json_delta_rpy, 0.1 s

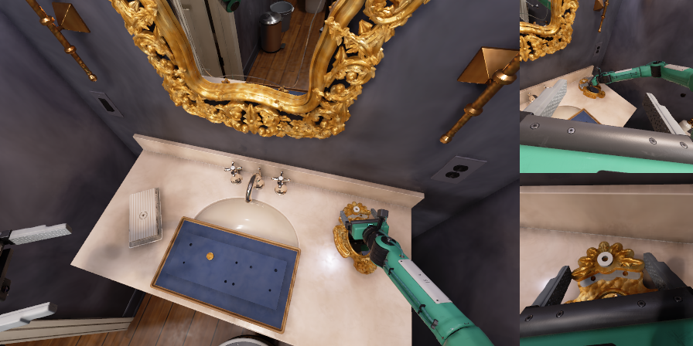R 663 -594 66, 80 -4 -60, -6 -100 -1, 103. L 480 63 594, 17 -96 -22, -97 -20 14, 110. Camera 381 -262 947, 50 1 -86, -12 -99 -8

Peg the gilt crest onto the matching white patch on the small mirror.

{"right": {"position": {"x": -0.4, "y": -0.1, "z": -4.0}, "rotation": {"roll": 0.0, "pitch": -0.3, "yaw": -0.2}, "grip": 0.85}}
